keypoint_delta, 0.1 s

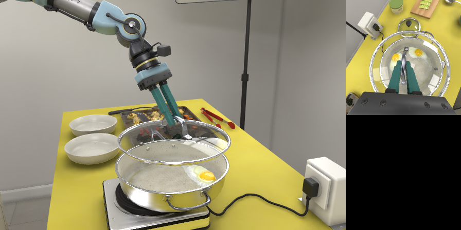R -1 274 752, 43 85 -30, -77 17 -62, 13. Camera 530, -1 33 94, 100 2 0

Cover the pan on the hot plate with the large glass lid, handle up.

R494500490490502492509498508
